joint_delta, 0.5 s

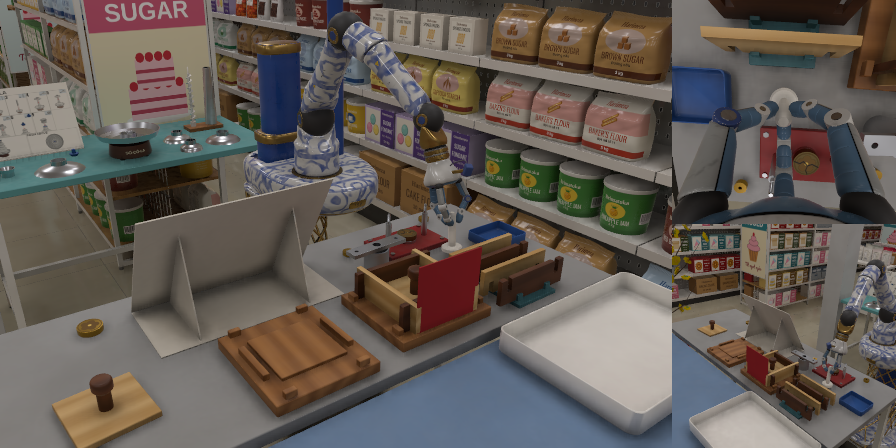R joints 11 31 20 102 -21 28 137, 616 44 101, 37 4 -93, -41 -89 -20, 15, tips 0 -16 146, 13 8 145, -13 7 145. Torso joints 507. Base. Camera 1604 -944 700, -76 50 -41, 55 83 -1

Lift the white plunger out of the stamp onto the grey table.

R499525501500469478525502t500499500i501501500m499501500 B500500500
